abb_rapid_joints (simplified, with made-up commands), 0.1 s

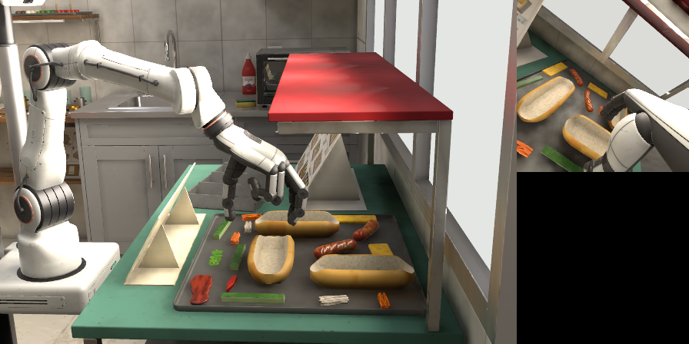R joints 30 8 91 7 59 -55, 626 -228 122, -1 1 -100, 100 -1 -1, 106, tips 22 3 177, 33 130 178, 9 131 178, -14 57 94, -30 55 85. Torso joints 341. Base. Camera 720 -1406 540, -8 96 -27, 100 8 -2
MoveAbsJ [29.8,8.4,91.3,7.0,58.6,-54.7], v10, fine, tool0;
g_MoveTo 106.4;
Set_thumb [21.6,2.5,176.6];
Set_index [33.4,129.6,178.2];
Set_middle [8.7,130.7,177.9];
Set_ring [-13.8,57.3,93.9];
Set_little [-30.5,55.4,84.7];
Set_torso [341.2];
Set_base [0.0,0.0,0.0];

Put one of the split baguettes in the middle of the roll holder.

MoveAbsJ [29.9,10.5,91.0,8.9,55.6,-55.0], v200, fine, tool0;
g_MoveTo 106.7;
Set_thumb [21.7,2.4,176.5];
Set_middle [8.7,130.9,177.9];
Set_ring [-14.7,57.4,94.2];
Set_little [-30.3,55.5,85.3];
Set_base [0.2,0.1,0.0];
